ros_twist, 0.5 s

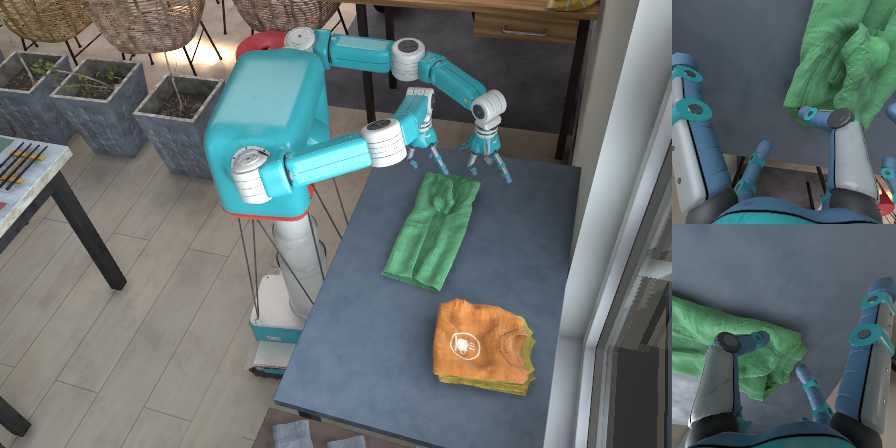R 410 88 94, 2 -1 -100, 65 76 1, 46, tips 0 -29 123, 96 0 109, 0 29 123, -93 0 111. L 580 63 98, -2 0 -100, -66 -75 2, 46, tips 0 30 123, 96 0 108, 0 -30 123, -93 0 111. Base. Camera 535 -1287 1369, -20 64 -74, 98 17 -12

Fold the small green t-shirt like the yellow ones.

right_twist: {linear: {x: 0.017, y: 0.048, z: -0.016}, angular: {x: -0.01, y: -0.04, z: 0.24}}
right_gripper: {position: 0.046}
right_thumb: {thumb_x: 0.000, thumb_y: 0.000, thumb_z: 0.000}
right_index: {index_x: 0.000, index_y: 0.000, index_z: 0.000}
right_middle: {middle_x: 0.000, middle_y: 0.000, middle_z: 0.000}
right_ring: {ring_x: 0.000, ring_y: 0.000, ring_z: 0.000}
left_twist: {linear: {x: -0.005, y: -0.009, z: -0.016}, angular: {x: 0.00, y: 0.05, z: -0.23}}
left_gripper: {position: 0.046}
left_thumb: {thumb_x: 0.000, thumb_y: 0.000, thumb_z: 0.000}
left_index: {index_x: 0.000, index_y: 0.000, index_z: 0.000}
left_middle: {middle_x: 0.000, middle_y: 0.000, middle_z: 0.000}
left_ring: {ring_x: 0.000, ring_y: 0.000, ring_z: 0.000}
cmd_vel: {linear: {x: 0.000, y: 0.000}, angular: {z: 0.000}}
